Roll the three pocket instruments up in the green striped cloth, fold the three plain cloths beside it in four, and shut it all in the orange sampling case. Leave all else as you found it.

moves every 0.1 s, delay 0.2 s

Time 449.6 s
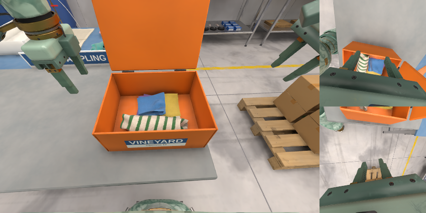C551 R578549315500597526467476591035e632516257 L439560318501600501498499600070e381517274 E500552

L463498490
L467499491
L473499493
L484499495
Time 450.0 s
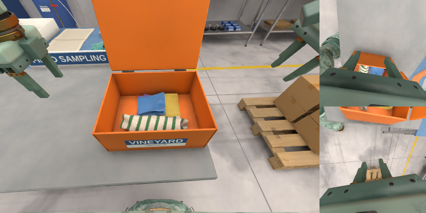C551 R578549315500597526467476591035e632516257 L424560314501600501498499600070e373519263 E500552

hold
hold
L500500500
B499500500
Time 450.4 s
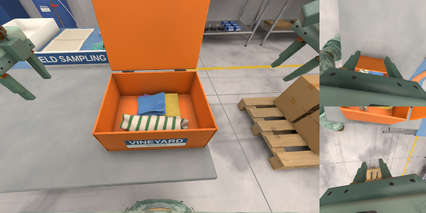C551 R578549315500597526467476591035e632516257 L420560313500600501498500600070e371520260 E500552

B490500500
B475500500
B463500500
B460500500
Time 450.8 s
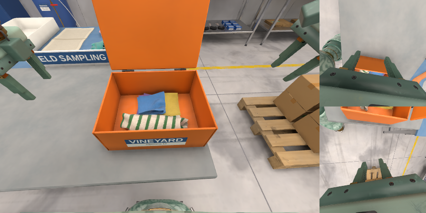C551 R578549315500597525467476591035e632516255 L420560312500600500498500600070e371520258 E500552

B467500500
B482500500
hold
hold
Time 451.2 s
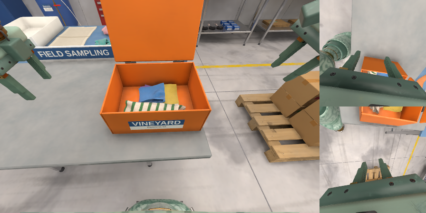C551 R578548315500597526467475591035e632516258 L420559313500600501498499600070e371520261 E500552

hold
hold
hold
hold
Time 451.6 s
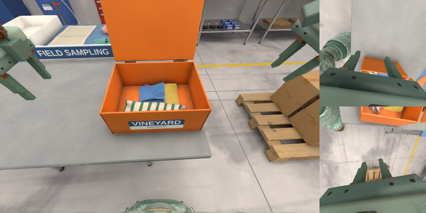C551 R578549315500597526467476591035e632516257 L420560313500600500498500600070e371520260 E500552

hold
hold
hold
R492492505503501502500
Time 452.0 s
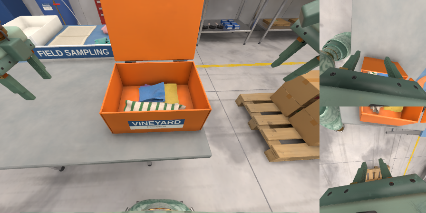C551 R578549315500597526467476591035e632516257 L420560313500600500498500600070e371520260 E500552

R484484511506502504500
R478477514507502505500
R474474516509502505500
R472471517510503506500
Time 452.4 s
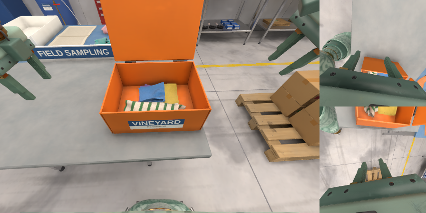C551 R572543319496595532470468590035e629513260 L420560313500600500498500600070e371520260 E500552

R471470518511503506500
R470469520511503507500
R469469521511503507500
R469471521510503506500
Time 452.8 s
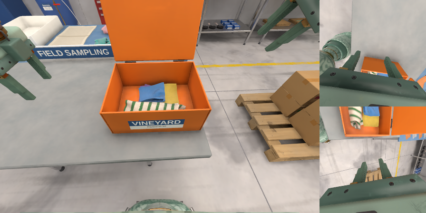C551 R560531327490588546478453585035e623508267 L420560313500600501498500600070e371520260 E500552

R470473521510502506500
R471476520509502506500
R473480520509502505500
R474483520508501503500
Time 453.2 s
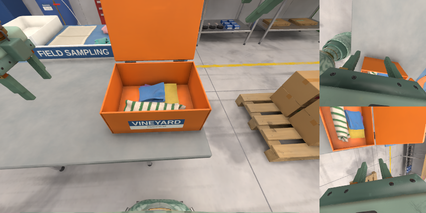C551 R547519336485580558486440579035e615503274 L420560313500600501498500600070e371520260 E500552

R475484521508501502500
R475485522507501502500
R474486523507501502500
R474486525507500502500
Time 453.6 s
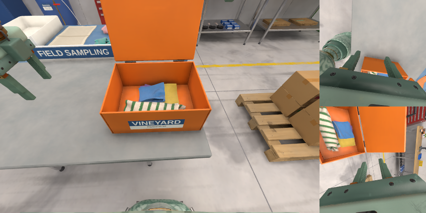C551 R537513344483574566489432573035e609500279 L420560313500600501498500600070e371520260 E500552

R474487525507500502500
R474488524507501502500
R475488524507501502500
R475488525506501502500
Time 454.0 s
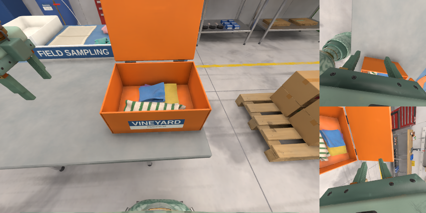C551 R526508355482567572492426566035e598498285 L420560313500600501498499600070e371520260 E500552

R476489525506501502497
R476490524506500502500
R477490523506500501500
R479490522505500501500
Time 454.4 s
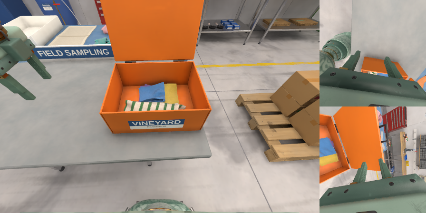C551 R515503365481560578495420560032e587497291 L420560313500600501498499600070e372520260 E500552

R480491521505501501500
R481491520505501502500
R482492518505500501500
R484493516504500501500
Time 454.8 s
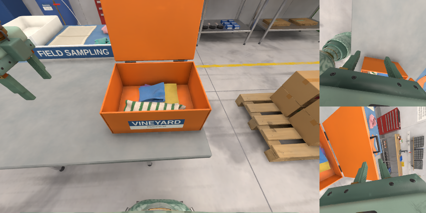C551 R505499376480553582497416554032e572497295 L420560313500600501498499600070e371520260 E500552

R487493514504500501500
R492495508
hold
hold
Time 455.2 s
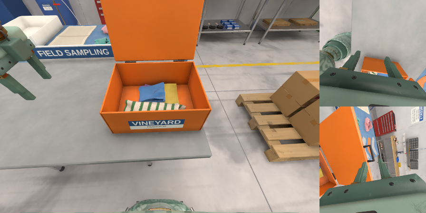C551 R499497382480549585498413550032e564498296 L420560313500600500498500600070e372520260 E500552

hold
R498502504500500500497
R496505508500500500496
R494507511
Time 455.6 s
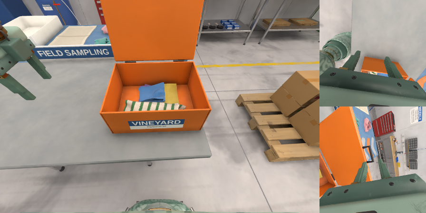C551 R499497383480549585498413550029e564498296 L420560313500600501498499600070e371520260 E500552

R494507512500500500497
R494507512
R494507512
R495507512
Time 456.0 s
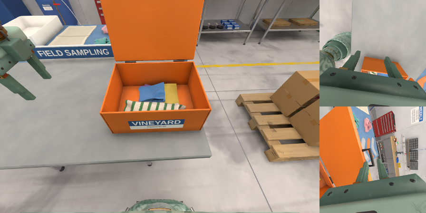C551 R496500388480549584498413550025e558501297 L420560313500600500498500600070e371520260 E500552

R497507510
R498505509
R498504508
R498504508
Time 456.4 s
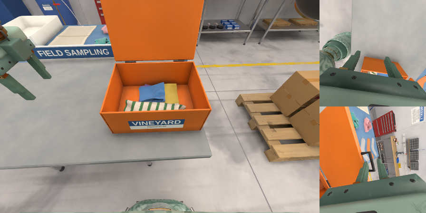C551 R494503392480549585498413550025e553503298 L420560313500600500498500600070e371520260 E500552

R498504507500500500497
R499503505500500500497
R499502504500500500497
R500501503
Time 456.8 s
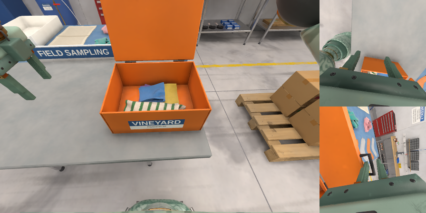C551 R494505396480550584498414550022e550505298 L420560313500600500498500600070e371520260 E500552

R499501502501500500496
R499501502
hold
R500500500
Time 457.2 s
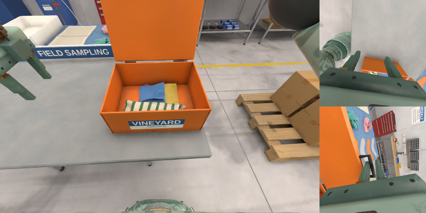C551 R493506397479549585498413550016e547506298 L420560313500600500498500600070e371520260 E500552

hold
hold
R501499497499500500497
R501499494
R500498490499500500500
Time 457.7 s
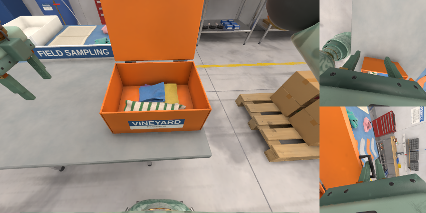C551 R493506397479549585498413550016e547506298 L420560313500600500498500600070e371520260 E500552

R501497487499500500500
R501497484498500500500
R501497480497499500500
R501498477497499500500
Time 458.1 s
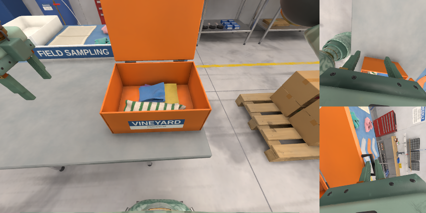C551 R493505392480551584498414551014e553504298 L420560313500600500498500600070e371520260 E500552

R501499476497500500500
R501499475497500500500
R501501475496500500500
R501502474496500500500
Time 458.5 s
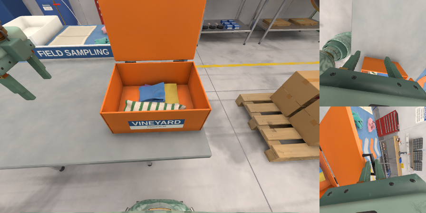C551 R494504384479553582498416554014e558501298 L420560313500600500498500600070e371520260 E500552

R501503473496499500500
R500504473496499500500
R500505474496500500500
R500507474495500500500
